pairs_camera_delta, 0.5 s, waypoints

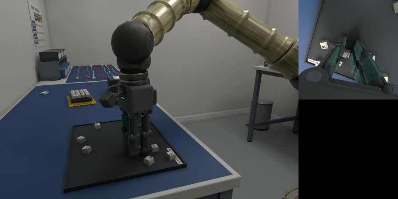R -31 105 485, 2 96 29, -47 -25 85, 21. Camera 1129, -1 -96 -28

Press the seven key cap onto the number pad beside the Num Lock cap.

position x=+0 y=-3 z=+0 rotation rx=-0.2 ry=+0.0 rz=-0.1 grip=-21
